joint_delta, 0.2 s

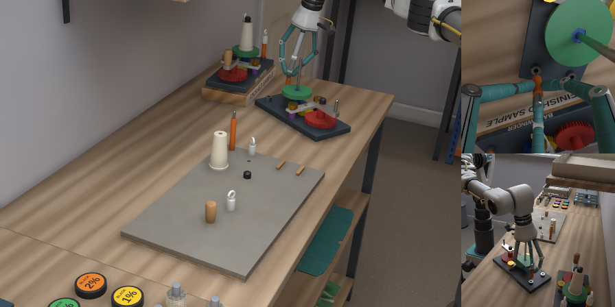R joints 95 60 -93 28 -81 79 104, 639 -686 95, 20 1 -98, 71 69 15, 9, tips 0 -11 198, 9 5 199, -9 6 199. Torso joints 313. Base. Camera 60 949 746, 37 -80 -47, -89 -44 6

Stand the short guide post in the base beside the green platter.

R500497499495500503498491t500511496i487490494m513492495 B500500500
